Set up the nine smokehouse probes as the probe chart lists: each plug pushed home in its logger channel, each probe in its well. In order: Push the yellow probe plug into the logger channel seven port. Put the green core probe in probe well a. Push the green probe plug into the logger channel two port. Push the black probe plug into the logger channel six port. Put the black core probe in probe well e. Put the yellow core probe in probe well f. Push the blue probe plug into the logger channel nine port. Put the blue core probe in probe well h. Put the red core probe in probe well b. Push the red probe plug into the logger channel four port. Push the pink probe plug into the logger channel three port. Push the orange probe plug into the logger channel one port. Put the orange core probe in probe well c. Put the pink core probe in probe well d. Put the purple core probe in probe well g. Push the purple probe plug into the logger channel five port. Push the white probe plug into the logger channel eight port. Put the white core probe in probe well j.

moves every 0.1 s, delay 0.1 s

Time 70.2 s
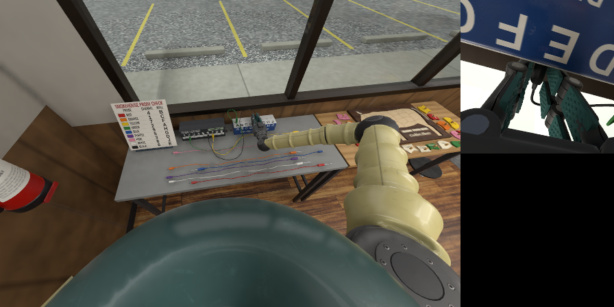C554 R544679454486500599401500486020e631601349 E494555

hold
R506490478e517496488
R512482455
R517482445
R516488447
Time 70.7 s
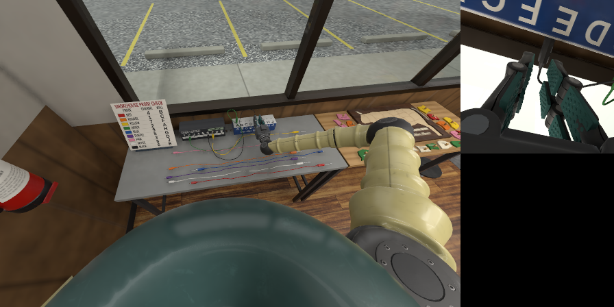C554 R548674439486501599401500486020e641598341 E494555

R515493452499496504500
R514493458497491508500
R515492465495486513500
R515491473494481517500
R516488483495478517500e534486457
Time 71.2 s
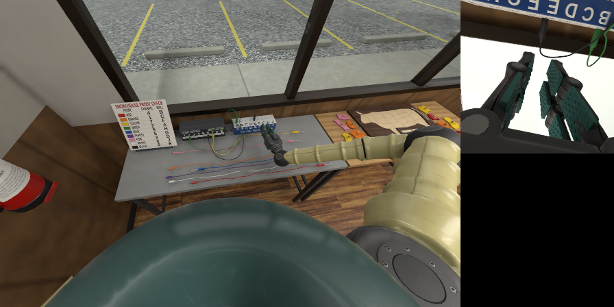C554 R556669418467503594407481468020e659591323 E494555

R518486491497476514500e528485462
R521485500501476506500e518480476
R523486506506476497500e508473492
R525491510507478489500e504471498
R526497512506481482500
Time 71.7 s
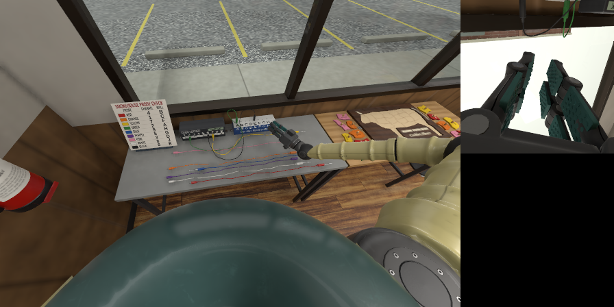C554 R568662417432499573429478433020e667580312 E494555

R526501513503485478500
R525503514501487476500
R524505515499487475500
R523507516498487475500
R524508516498488474500
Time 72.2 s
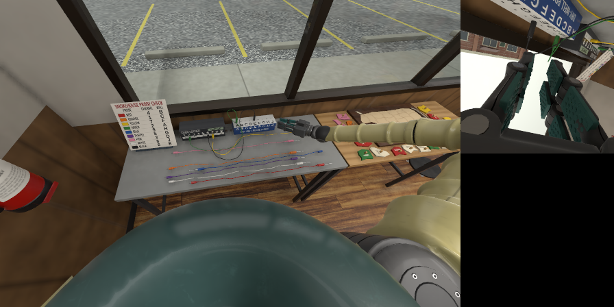C554 R582664425421530554446506416020e665564316 E494555

R525508515497489473500
R526508515496489472500
R527508516496489472500
R527508517496489472500
R527509516496489471540
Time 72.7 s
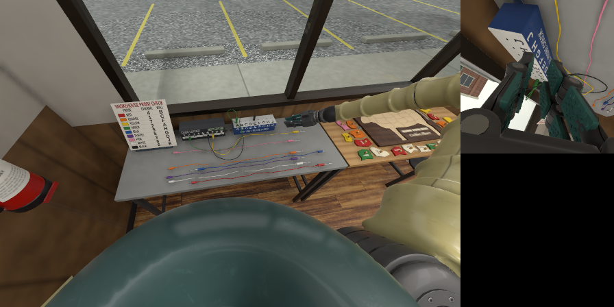C554 R597669432436568535471521407020e646539334 E494555

R527510516497489471540
R526511515497488472540
R525514514496488472538
R524517514495488472500
R520521512493488473500
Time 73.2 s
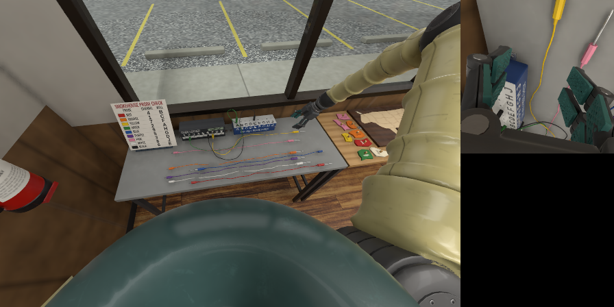C554 R612676440471594519504521402071e614528355 E494555

R515525508491487475500
R509530504490488479500
R504532501491490485500
R500525499493494492500
R499512499
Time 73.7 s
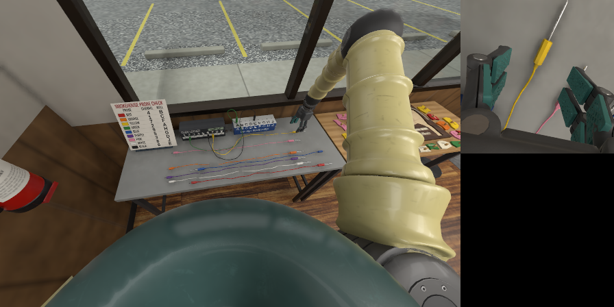C554 R617690442499600500526501404072e587540370 E494555

hold
R499499499500500499500
R499500499500500499460
R499503500500502500460
R501506501500507500460
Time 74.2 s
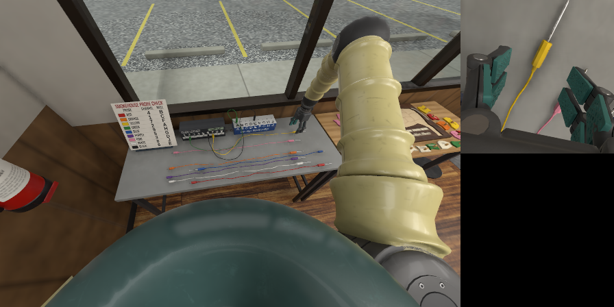C554 R617691442500600500525500403058e585542371 E494555

R501508501500509500469
R501509500500510500500
R501511500500508500500
R500515500
R499515500
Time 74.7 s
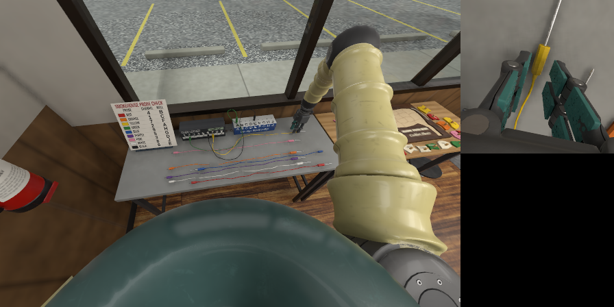C554 R617697443500600500512500401027e584548373 E494555

R500512500
R500508499
R499505499
R499502500
hold
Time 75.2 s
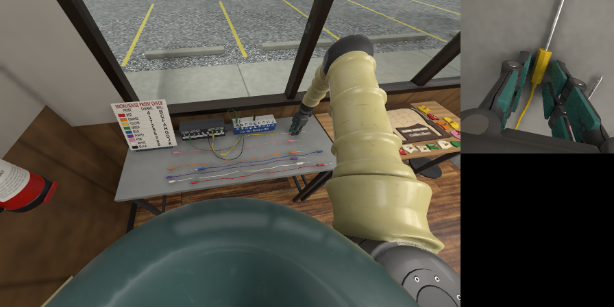C554 R617701443500600500512500401027e584551373 E494555

R499502500500500500473
hold
hold
hold
hold
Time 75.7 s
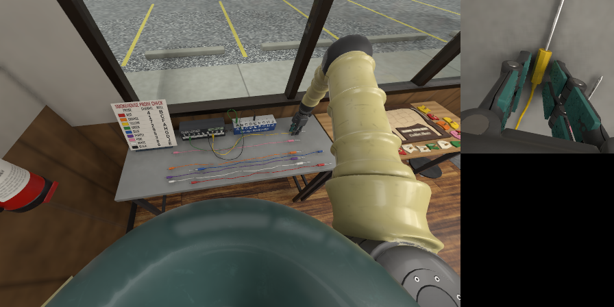C554 R617701443500600500512500401023e584551373 E494555

hold
hold
hold
R495484499502500506500
R491466499503500513500
R488460498505501520500
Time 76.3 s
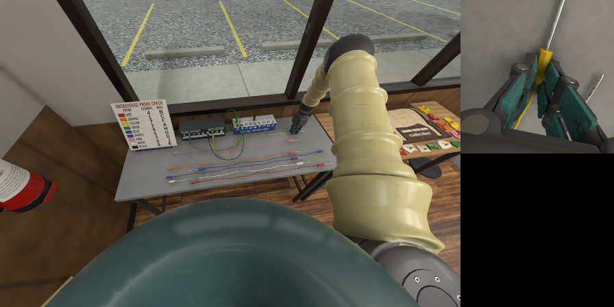C554 R616697442495600502512503401013e590544369 E494555

R485466496507502526500
R481471497510503528500
R479474497511504528500
R476475496512504528500
R474475495513505528500
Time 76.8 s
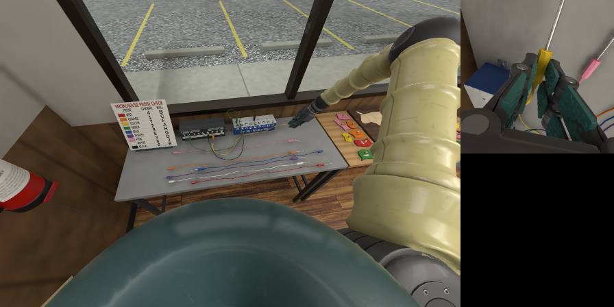C554 R606682441453586518501521402013e626540351 E494555

R474476494513507528500
R474478493512509527500
R474480493512510526500
R474480493512511526500
R474480493512512526500e537551462
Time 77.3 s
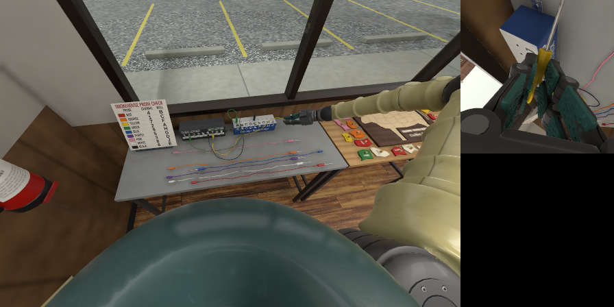C554 R591671438425550544473537411013e655559328 E494555

R475479493512512526500e524543473
R475480493510514526500
R474481493507515526500
R474482492506516525500
R474481493506516525500
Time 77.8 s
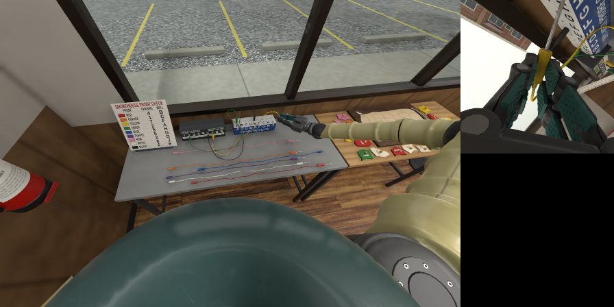C554 R578662435426505567437530428013e664580317 E494555

R474483493503516525500
R474484493498515524500
R474484493493515524500
R474483494491515522500
R473484495489517514500
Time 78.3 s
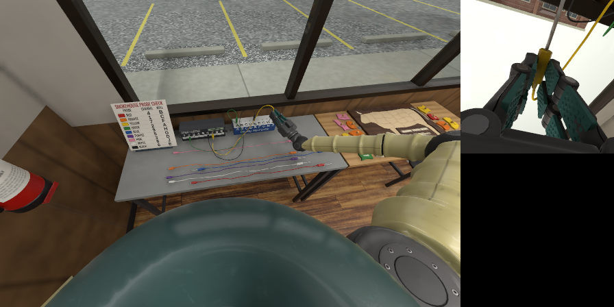C554 R564653432453481586413494451013e661590319 E494555

R474486497487519505500
R474486500489519494500
R473487505492517485500
R479491516495512484500e480493527
R486495525497506489500e481496523
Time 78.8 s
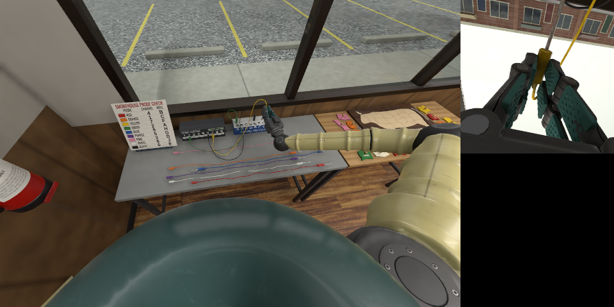C554 R551646433482498598402494482013e654587330 E494555

R493498519499502495500e489498513
hold
R500499499
hold
hold
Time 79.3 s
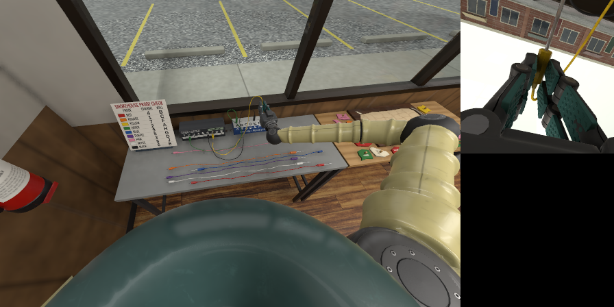C554 R549645439486500599401500486013e651587334 E494555

R502499514
R505499529
R506503539
R505510539
R502525524e485515512
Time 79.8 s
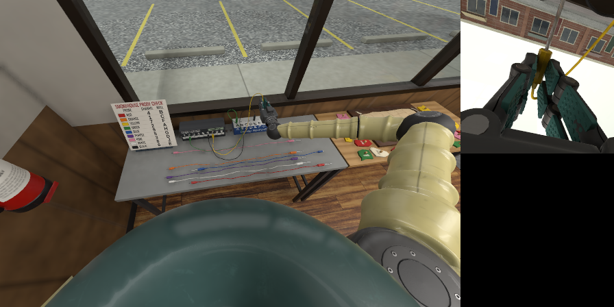C554 R551646452485500599401500485013e646587338 E494555

R500538507
R500540497
R500533496
R499522496
R499511498
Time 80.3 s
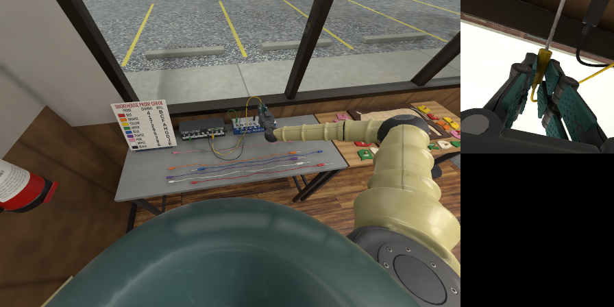C554 R552663455485500599401500485013e642595341 E494555

R499506499
R500505500
R500506500
R499505500
R499505500
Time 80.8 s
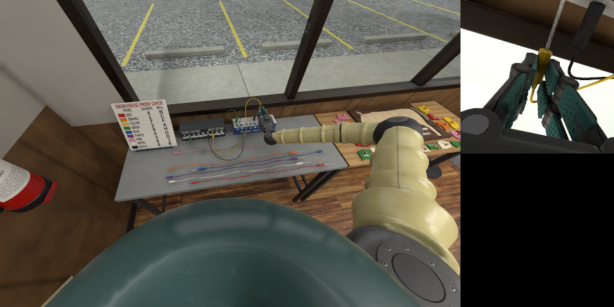C554 R552667455486500599401500486013e641597342 E494555

hold
hold
hold
R499510500
R499522500
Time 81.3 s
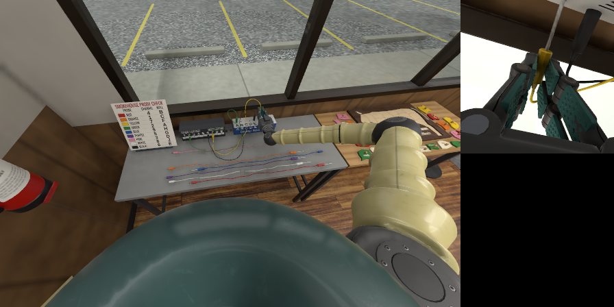C554 R552668455486501599401500486013e640598342 E494555

R499527500
R500526499e493517501
R500527500
R500522501
hold
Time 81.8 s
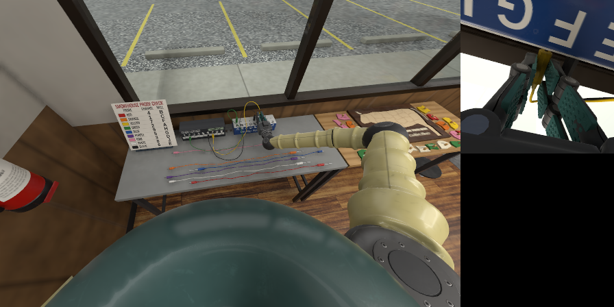C554 R552678455486498599401500486013e637604343 E494555

R499507500
hold
hold
R500502500
R500500500498500500510
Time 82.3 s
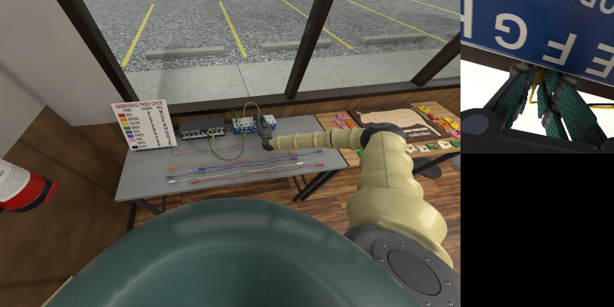C554 R552680455486499599401500486013e636605344 E494555

R500500500499500500506
R499500500499500500500
hold
hold
hold
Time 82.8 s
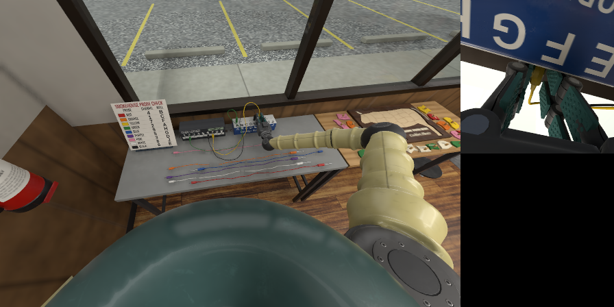C554 R552680455486500599401500486019e636604343 E494555

hold
hold
R507489477
R513480455
R517481445
R515487447500500501500
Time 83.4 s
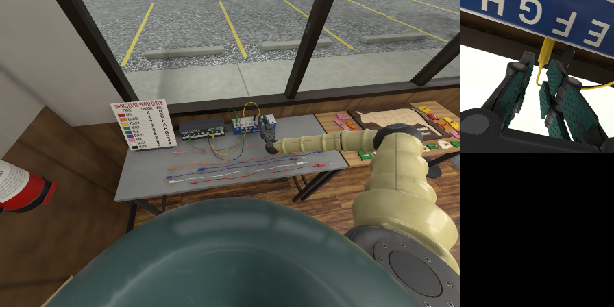C554 R556674440486500599401500486019e646600336 E494555

R514492452498498504500
R514493458495495510500e532491464
R516492464491493516500e533489460
R517491470489490521500
R517488478490487523500
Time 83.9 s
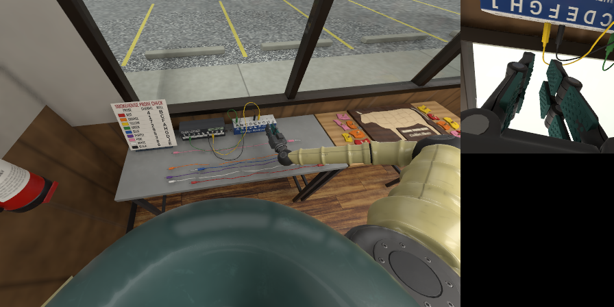C554 R564670418476508597405476478019e663593316 E494555

R518486484492485522500
R520487490496483515500
R521490494501482508500
R521492495504482503500e511489479
R524494495507481496500e508483486
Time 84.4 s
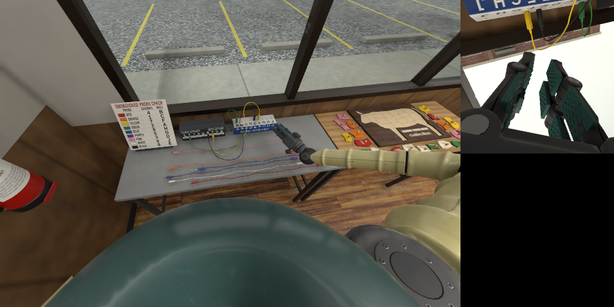C554 R575664412447504585424454455019e673586298 E494555

R527496495509481490500e506480491
R529499494509481486500e505481492
R530501494510481482500e505486490
R531504494509482479500
R532506493508483477500
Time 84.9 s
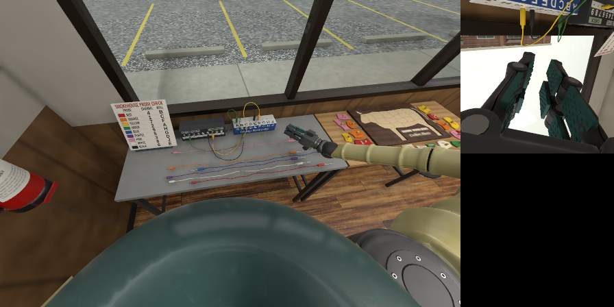C554 R590664409423510563436483425019e676578292 E494555

R532506494507485477500
R532506494507485476500
R532507494505485475500
R533507495504487474500e503490489
R533507495503488474500
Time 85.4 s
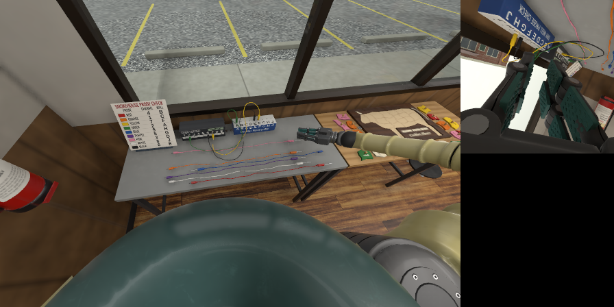C554 R608668405420539544458516410019e678572286 E494555

R533507495501489473500
R531506495499490473500
R529506495498492474500
R529506495497493474540
R530508495495493473540
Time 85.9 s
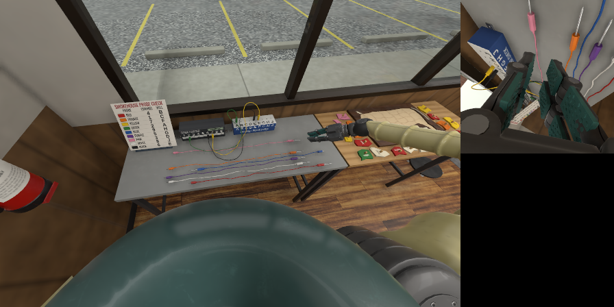C554 R624672401440573531485528405019e678565283 E494555

R531510495492493472540
R531513496490493472539
R528515496489493472500e475458547
R522520495489494473500e469463553
R513524496489494475500e462470560
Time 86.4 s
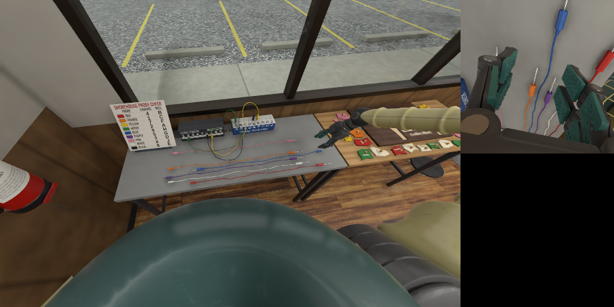C554 R638681398478597510507512401059e665545302 E494555

R505528498491495480500
R500528500494496485500
R498517500497498491500
R499505499
hold
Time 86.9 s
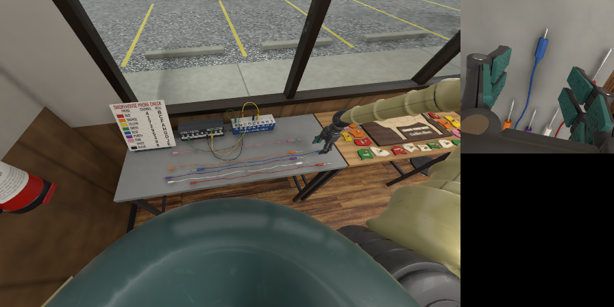C554 R641690398500600500514500401072e653538323 E494555

hold
hold
hold
R502501500
R501499499
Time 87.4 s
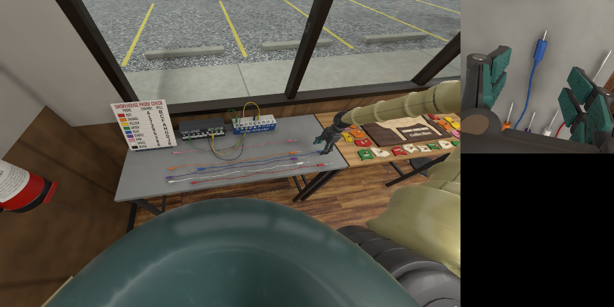C554 R643691398500600500514500401072e654540322 E494555

R500500499
R499500500
hold
hold
R499500499
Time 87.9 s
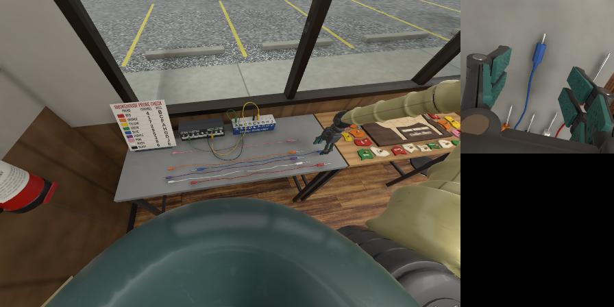C554 R643691398500600500514500401072e654540323 E494555

hold
R502504500500498500460
R504511501500492500460
R504517501500490500460e503516502
R501518501500494500500
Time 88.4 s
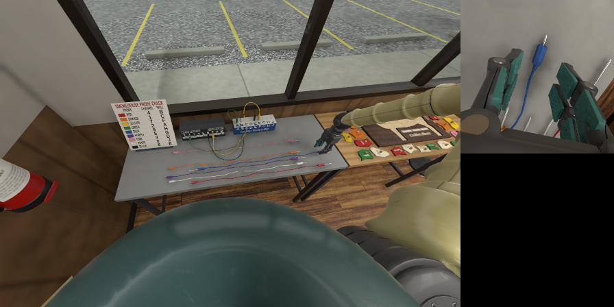C554 R645696398500600500523500403027e656544323 E494555

R499515500
R497511500
R497507500
R498505500
R499504499500500500490
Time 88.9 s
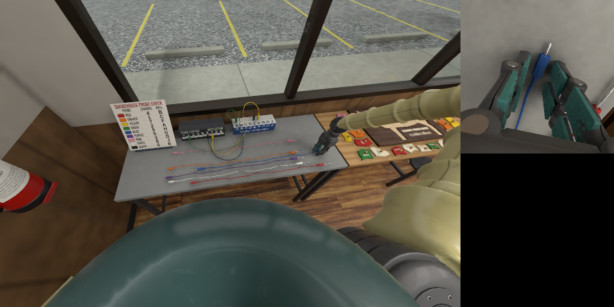C554 R645701399500600500525500403027e654547327 E494555

R499504499500500500490
R500504499500500500490
R501504500500500501491
R501503500500500500492
R501503500500500500494
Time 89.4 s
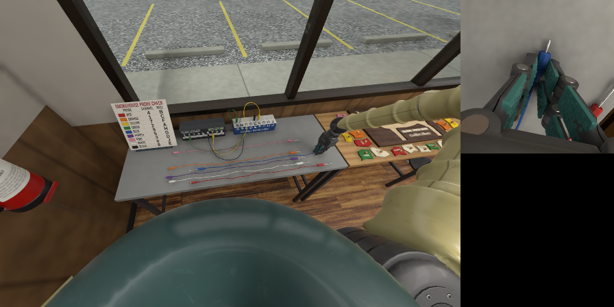C554 R645702399500600500525500403012e655548327 E494555

R501503500500500500494
R501503499500500500494
hold
hold
R495481499500498500500e505489490
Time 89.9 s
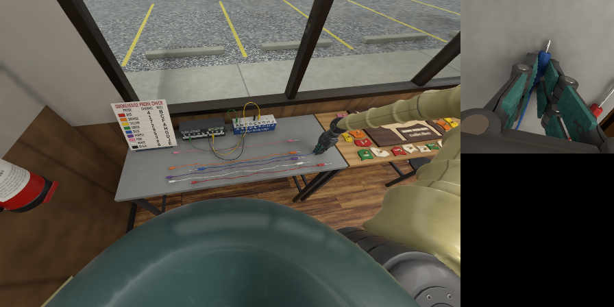C554 R645702399500600500525500403012e655548327 E494555

R488461498500495500500e507476483
R476453498500491500500
R464458499500488500500
R454467502499486500500e489476504
R448475503499486500500e485481510
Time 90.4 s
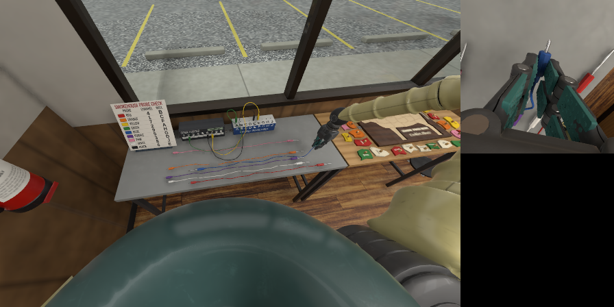C554 R630683398500600500541500409012e652534322 E494555

R446481503500487500500e483486514
R446484503500487500500e482488515
R448486502500487500500e481490516
R449487503500486500500e480490516
R450487504500486501500e478490517
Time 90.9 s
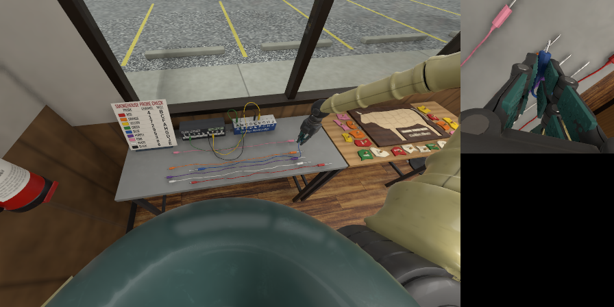C554 R604674401501600500563500422012e643526332 E494555

R449487503499487501500e476490518
R446487503500487501500e475491518
R445488502500487500500e474492519
R446489502500487500500e473493519
R447490503500487501500e472493518
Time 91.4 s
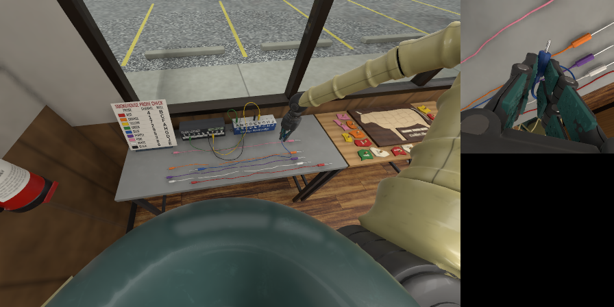C554 R575668403501600500580499440012e629521342 E494555

R447492503500487501500e471496518
R447493503500487500500e470498519
R446496503500487500500e468500520
R446498503500487501500e466502520
R447503503500486501500e465505520
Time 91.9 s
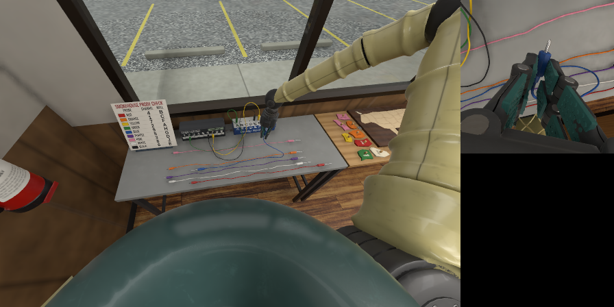C554 R547665405500600499592499461012e611520353 E494555

R447505503500486500500e465507520
R447509503500487500500e463512521
R448512503501487501500e463514520
R448515502501487501500e462516519
R449516503500487501500e461518518
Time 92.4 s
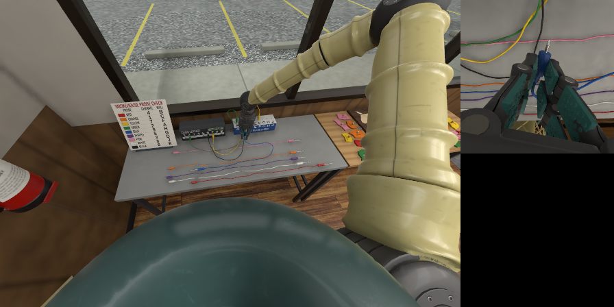C554 R518670407500600500599500486012e590526365 E494555

R451519505500487500500e461523518
R453522508501487500500e463527517
R459529513501487501500e466533516
R468533518501488501500e471537514
R481533521501491501500
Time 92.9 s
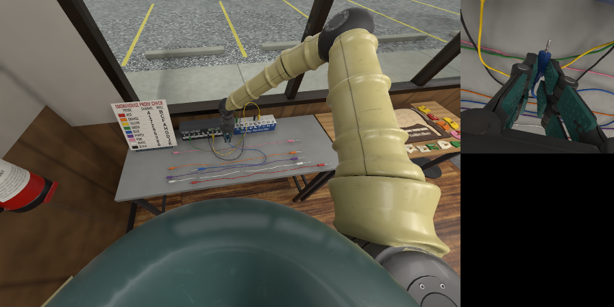C554 R495684413500600499600500510012e571542374 E494555

R493529521501495501500
R499517513
R501506505
hold
hold
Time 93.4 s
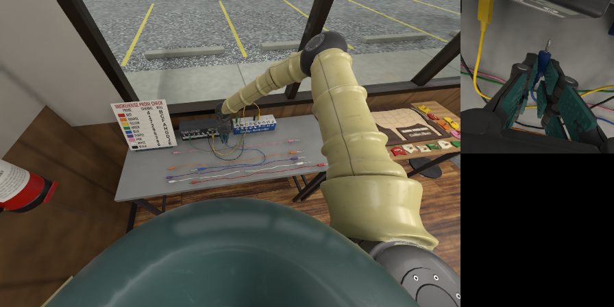C554 R493692419500600500599500514012e568550376 E494555

hold
hold
R500499500
R498497500
R497496500
